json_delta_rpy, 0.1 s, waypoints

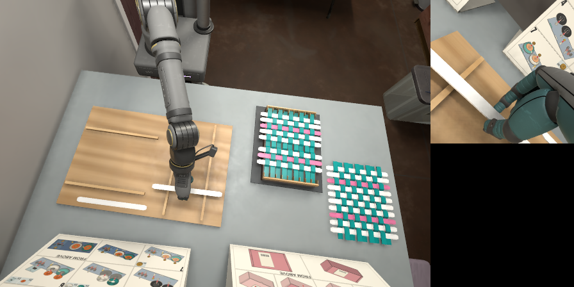R 650 193 42, 0 0 -100, 100 -3 0, 5, tips 13 27 105, 13 52 106, 6 37 61. Base. Camera 717 257 690, -33 1 -94, -10 99 5

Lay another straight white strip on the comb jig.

{"arm": {"position": {"x": 0.1, "y": -0.3, "z": 9.5}, "rotation": {"roll": -0.1, "pitch": 0.3, "yaw": 0.1}, "grip": 0.03, "thumb": {"thumb_x": -0.6, "thumb_y": 1.5, "thumb_z": -0.6}, "index": {"index_x": 0.0, "index_y": -1.4, "index_z": -0.8}, "middle": {"middle_x": -0.4, "middle_y": -1.0, "middle_z": 0.8}}, "base": {"forward": 0.0, "left": 0.1, "turn_left": 0.0}}
